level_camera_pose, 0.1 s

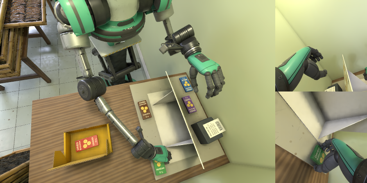R 197 740 -44, 9 91 -40, 98 -1 21, 64, tips 15 7 124, 20 86 125, 4 87 125, -13 87 121, -27 88 110. L 282 383 185, 29 71 -64, -29 71 65, 42, tips 14 -19 124, 21 -75 125, 4 -75 125, -12 -76 122, -27 -78 109. Base. Camera 1606, 11 91 41, 99 -12 0
R549685239509591460598499521064t500500500i500500500m500500500r500500500l500500500 L571596296529571436471571565042t500500500i500500500m500500500r500500500l500500500 B500500500

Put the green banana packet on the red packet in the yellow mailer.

R549686239508591460598500520047t500510500i501492500m500490500r500490500l500492500
